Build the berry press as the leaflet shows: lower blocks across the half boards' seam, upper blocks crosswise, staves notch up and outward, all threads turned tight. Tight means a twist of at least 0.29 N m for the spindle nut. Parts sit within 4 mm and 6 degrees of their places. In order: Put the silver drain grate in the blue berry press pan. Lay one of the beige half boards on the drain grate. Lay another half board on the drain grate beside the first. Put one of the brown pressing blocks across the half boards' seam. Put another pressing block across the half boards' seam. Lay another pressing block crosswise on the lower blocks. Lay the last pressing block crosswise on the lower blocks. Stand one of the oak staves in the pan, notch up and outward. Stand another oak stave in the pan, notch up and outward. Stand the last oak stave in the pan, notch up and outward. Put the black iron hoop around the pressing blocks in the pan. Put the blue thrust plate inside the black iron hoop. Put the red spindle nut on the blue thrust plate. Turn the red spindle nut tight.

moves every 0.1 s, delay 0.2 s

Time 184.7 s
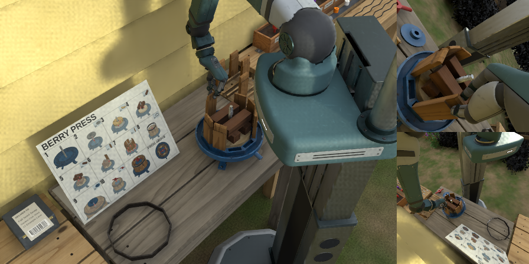C547 R510739522479596482574503432000t516537625i516557626m507544565e517610509

R503500497
R503500498
hold
R501500499500500500500
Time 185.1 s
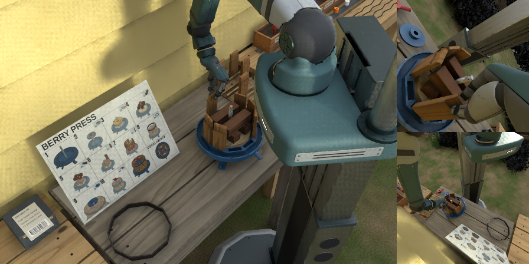C547 R512739521479596482573503432000t516537625i516557626m507544565e518609509

hold
R500500500
hold
R500500499
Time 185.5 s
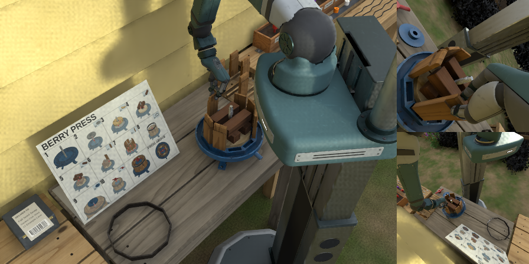C547 R512739521479596482573503432000t516537625i516557626m507544565e518609509

R500501499
R500503499
R500505500
R500505500
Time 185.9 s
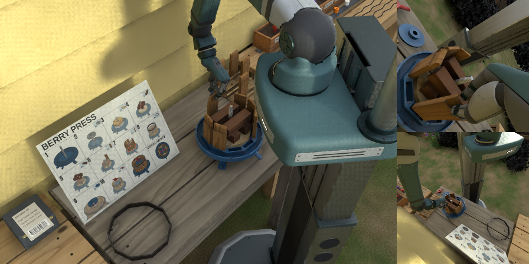C547 R512740521479596482573503432000t516537625i516557626m507544565e518610509

R500505500
R499505501500500499500
R499504501499501499500
R499504502499501498500
